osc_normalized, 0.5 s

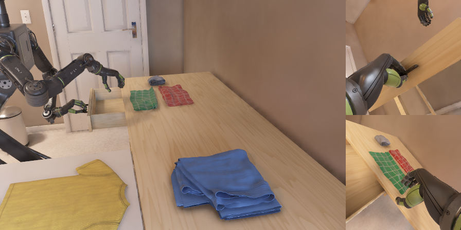R 540 -165 911, 19 8 -98, 89 41 21, 46, tips 15 17 124, 21 77 125, 4 77 126, -13 77 121, -28 80 109. L 348 83 701, 93 0 -38, -38 4 -93, 0, tips 15 -40 123, 19 -50 124, 4 -49 123, -13 -51 122, -29 -53 110. Base. Camera 530 -1704 1423, 19 89 -41, 98 -21 -2

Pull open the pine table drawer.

[0.000, 0.000, 0.000, 0.000, 0.000, 0.000, 0.05, 0.000, 0.000, 0.000, 0.000, 0.000, 0.000, 0.000, 0.000, 0.000, 0.000, 0.000, 0.000, 0.000, 0.000, 0.000, -0.081, 0.000, 0.000, 0.000, 0.000, 0.000, 1.00, 0.000, 0.000, 0.000, 0.000, 0.000, 0.000, 0.000, 0.000, 0.000, 0.000, 0.000, 0.000, 0.000, 0.000, 0.000, 0.000, 0.000, 0.000]
